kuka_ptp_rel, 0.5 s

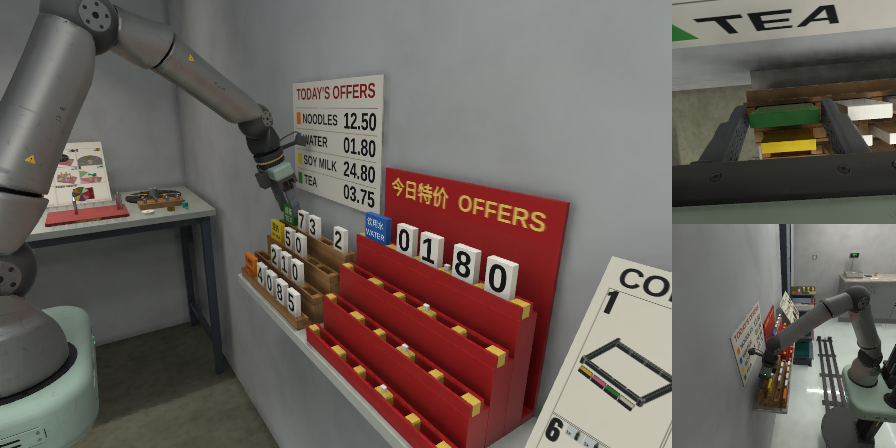R joints -23 22 -2 99 -10 40 28, 587 190 166, 34 0 -94, 1 -100 0, 66. Torso joints 504. Base. Camera 184 -683 408, 50 82 -28, 85 -52 0

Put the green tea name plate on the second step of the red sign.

PTP_REL {A1 -0.10, A2 0.12, A3 -0.23, A4 -0.02, A5 0.17, A6 -0.12, A7 -0.20}
GRIP(47.9)
